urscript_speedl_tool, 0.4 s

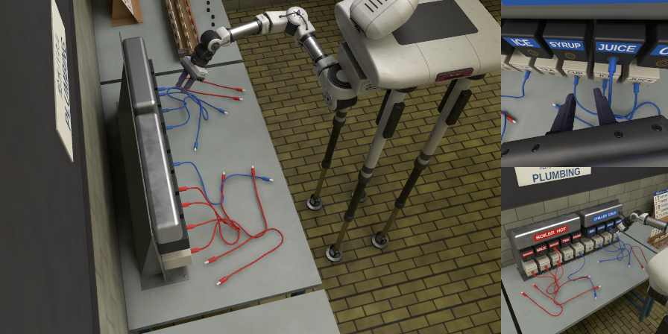R -235 1410 1363, -54 77 -35, -56 -2 83, 30. Base. Camera 1640, 2 82 57, 100 -3 0

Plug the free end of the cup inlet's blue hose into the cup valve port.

speedl(in_tool([-0.051, -0.119, 0.061, 0.46, 0.01, -0.55]), a=5)
rq_move(185)
set_base([0.000, 0.000, 0.000])
